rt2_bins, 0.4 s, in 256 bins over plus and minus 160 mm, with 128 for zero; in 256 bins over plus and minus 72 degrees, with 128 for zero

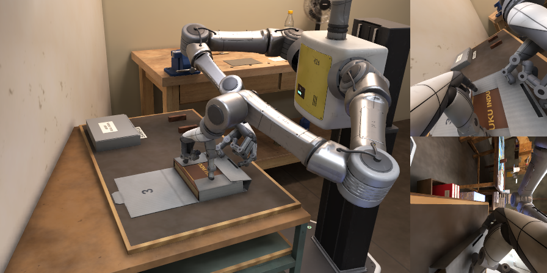R 468 220 51, 60 40 -69, -63 77 -11, 31, tips 14 17 122, 17 82 123, 7 47 80, -11 43 71. L 568 245 60, 1 0 -100, -50 87 -1, 67, tips 9 7 133, 16 -107 135, 7 -47 80, -11 -43 71. Base. Camera 778 1190 605, -21 -88 -42, -97 23 2

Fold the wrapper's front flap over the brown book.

0 132 129 127 126 121 116 187 128 129 129 128 128 128 128 128 128 128 128 128 128 128 128 128 128 128 126 128 128 128 128 128 128 128 128 128 128 128 128 128 128 128
